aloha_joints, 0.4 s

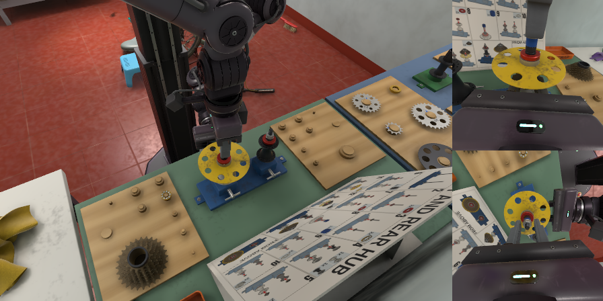R joints 97 14 -123 98 -58 2 -81, 424 -42 188, 0 0 -100, -96 27 0, 27. L joints 6 13 -83 74 61 -6 29, 423 -40 99, 94 -25 -21, -26 -97 0, 24. Torso joints 899. Base. Camera 746 -216 653, -53 30 -80, 49 87 0
[0.104, 0.227, -1.446, 1.288, 1.071, -0.112, 0.509, 0.21, 1.686, 0.237, -2.143, 1.714, -1.015, 0.038, -1.408, 0.25, 0.899, 0.000, 0.000, 0.000]

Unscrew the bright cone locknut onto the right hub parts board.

[0.104, 0.226, -1.446, 1.288, 1.072, -0.111, 0.509, 0.00, 1.571, 0.295, -1.995, 1.689, -1.149, -0.052, -0.621, 0.25, 0.899, 0.000, 0.000, 0.000]
